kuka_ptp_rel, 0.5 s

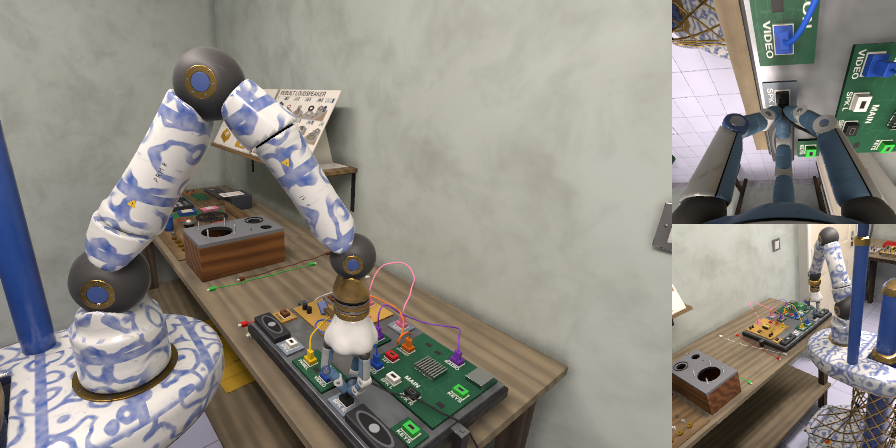R joints 27 25 -8 123 5 32 -5, 376 -218 92, 1 -2 -100, 84 -55 2, 1, tips 0 -11 147, 7 2 147, -7 3 146. Torso joints 563. Base. Camera 17 -637 588, 57 75 -33, 80 -60 2

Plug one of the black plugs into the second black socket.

PTP_REL {A1 0.02, A2 0.05, A3 0.01, A4 -0.01, A5 0.01, A6 -0.04, A7 -0.02}
GRIP(10.8)
SET_thumb({thumb_x 0.0, thumb_y -8.7, thumb_z 0.3})
SET_index({index_x 8.5, index_y 11.0, index_z 3.8})
SET_middle({middle_x -5.1, middle_y 2.9, middle_z 1.7})
